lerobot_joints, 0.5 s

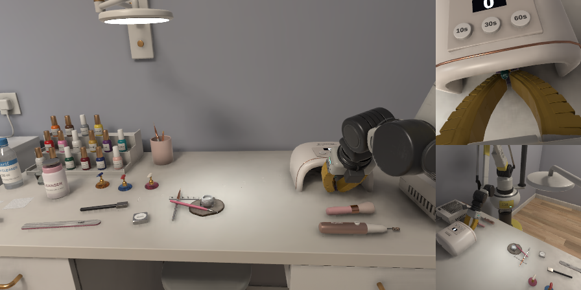R joints 27 41 159 -14 53 22, 559 -327 11, 44 -44 -78, -71 -71 0, 6. Torso joints 6. Camera 210 339 379, 74 -59 -32, -64 -77 -5
{"j1.pos": 27.2, "j2.pos": 40.6, "j3.pos": 159.4, "j4.pos": -13.6, "j5.pos": 53.3, "j6.pos": 22.3, "grip.pos": 5, "t1.pos": 5.6}

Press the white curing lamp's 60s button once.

{"j1.pos": 27.4, "j2.pos": 43.7, "j3.pos": 161.1, "j4.pos": -16.4, "j5.pos": 47.8, "j6.pos": 23.9, "grip.pos": 18, "t1.pos": 5.6}
